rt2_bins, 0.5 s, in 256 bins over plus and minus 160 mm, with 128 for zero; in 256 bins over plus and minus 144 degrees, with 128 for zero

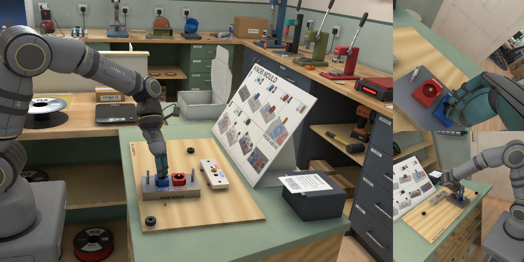R 434 31 928, 10 4 -99, -3 -100 -4, 6, tips 13 29 104, 20 47 106, 6 48 106. Base. Camera 305 -785 1398, 24 89 -39, 97 -23 5

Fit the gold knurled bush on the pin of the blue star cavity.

0 128 128 127 128 128 128 192 128 122 129 129 137 127 128 136 128 128 128 128
